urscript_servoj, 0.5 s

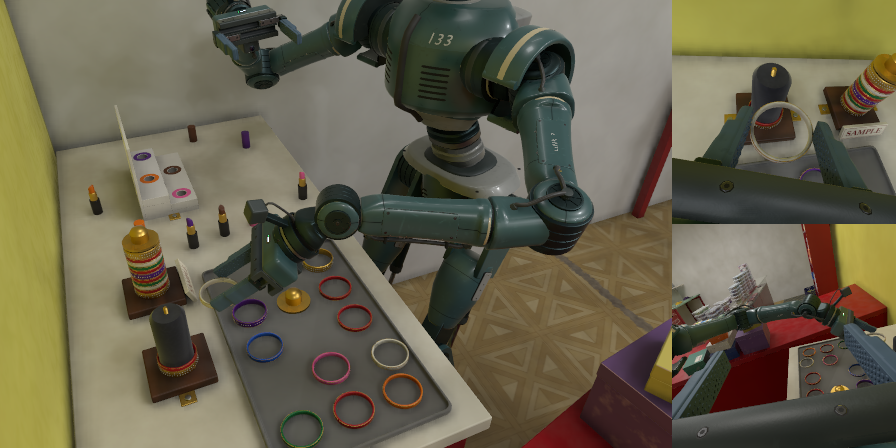R joints 43 47 -15 122 -62 56 -23, 397 -97 382, 15 99 -7, 99 -15 -8, 110. L joints 69 46 -70 88 -114 40 12, 657 179 152, 69 -42 -58, -51 -86 1, 58. Torso joints 416. Base. Camera 890 762 703, -49 -65 -59, -80 60 0
servoj([0.7584, 0.8275, -0.2683, 2.1266, -1.0848, 0.9847, -0.3941]) # right
rq_move(0) # right
servoj([1.2076, 0.8030, -1.2206, 1.5305, -1.9843, 0.7012, 0.2093]) # left
rq_move(120) # left
set_torso([0.416])
set_base([0.000, 0.000, 0.0000])

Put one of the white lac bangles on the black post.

servoj([1.2876, 0.5446, -1.2064, 1.1188, -1.8609, 0.6930, -0.0232]) # left
rq_move(125) # left
